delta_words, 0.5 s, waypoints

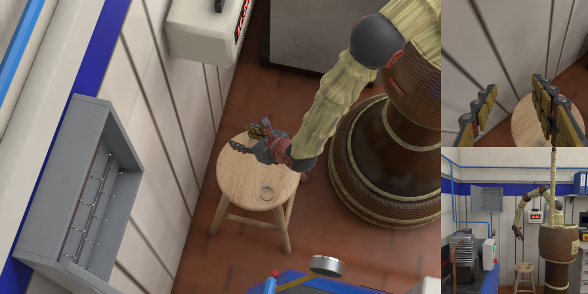R -41 1757 715, -53 70 48, 75 14 64, 53. Camera 2594, -6 93 36, 100 6 0

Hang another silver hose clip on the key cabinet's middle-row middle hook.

R right 17 down 107 away 64 tipnear 5 cw 5 tipright 7
